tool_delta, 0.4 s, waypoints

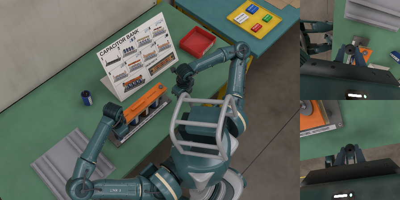R 139 1303 813, 1 100 0, 70 -1 71, 29. L -158 1222 569, -1 100 -1, -70 0 72, 28. Base. Camera 1394, -1 85 52, 100 1 0

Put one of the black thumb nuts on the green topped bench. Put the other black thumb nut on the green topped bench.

R500500540500500500471 L506479525500499605472 B500500500
